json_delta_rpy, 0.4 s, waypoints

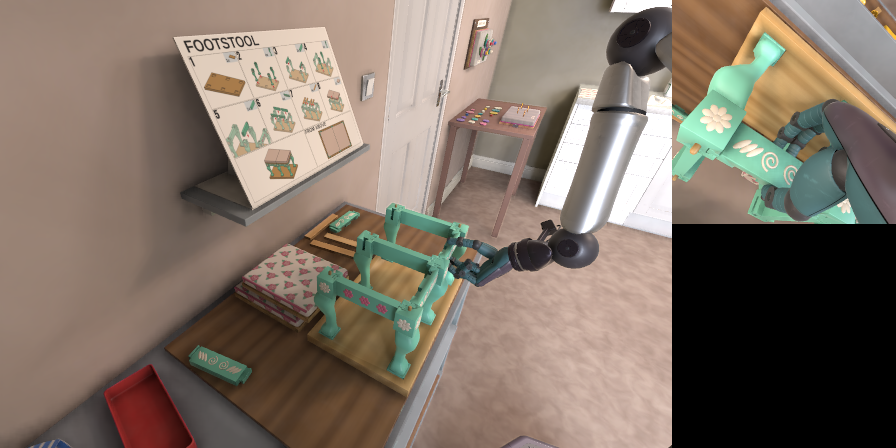R 474 -181 182, 98 -21 1, 0 -1 -100, 34, tips 16 19 124, 24 68 125, 6 67 125, -10 43 56, -22 42 51. Base. Camera 506 487 659, 30 -78 -55, -93 -36 1

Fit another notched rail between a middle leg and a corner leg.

{"arm": {"position": {"x": 0.1, "y": 0.1, "z": 3.2}, "grip": 0.45, "thumb": {"thumb_x": 0.0, "thumb_y": -6.1, "thumb_z": -0.7}, "index": {"index_x": 0.2, "index_y": 5.5, "index_z": -0.6}, "middle": {"middle_x": 0.1, "middle_y": 5.7, "middle_z": -0.4}, "ring": {"ring_x": -0.2, "ring_y": -0.6, "ring_z": -0.2}, "little": {"little_x": 0.5, "little_y": -0.4, "little_z": 0.3}}}
